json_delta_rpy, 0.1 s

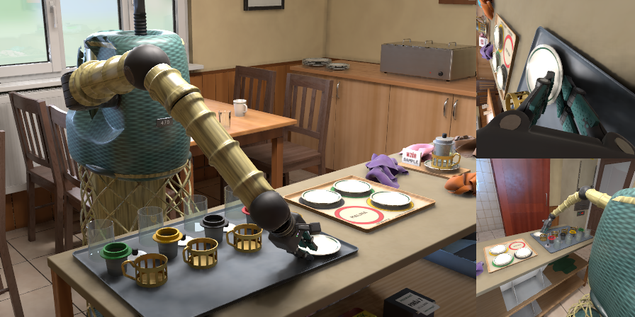R 895 27 30, -25 68 -69, 23 -65 -72, 16. Base. Camera 1912 -858 669, -79 54 -29, 56 83 -1

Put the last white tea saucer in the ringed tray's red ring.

{"arm": {"grip": 0.00}}
